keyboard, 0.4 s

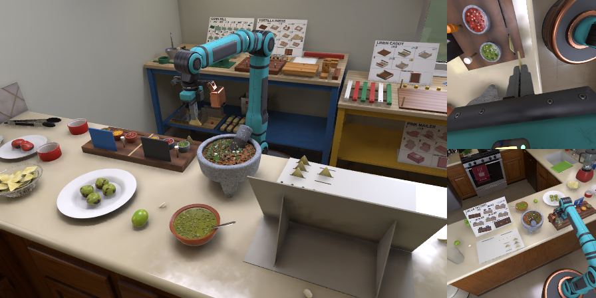R -147 587 1183, 1 100 0, 37 0 93, 1. Base. Camera 738, -3 54 84, 100 5 0

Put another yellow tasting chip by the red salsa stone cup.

> a65 f47 w10 x1
